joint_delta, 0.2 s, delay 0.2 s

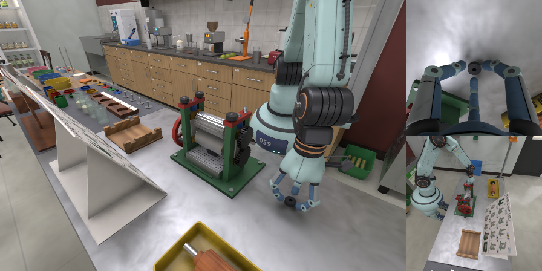R joints -29 22 116 -9 33 29, 353 208 28, -1 0 -100, 99 11 -1, 35, tips 0 -26 146, 22 13 147, -22 13 147. Torso joints 208. Base. Camera 751 278 424, -61 -59 -52, -69 72 -1

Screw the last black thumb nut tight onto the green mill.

R501514502496483503486t500506500i493496500m506496500 B500500500
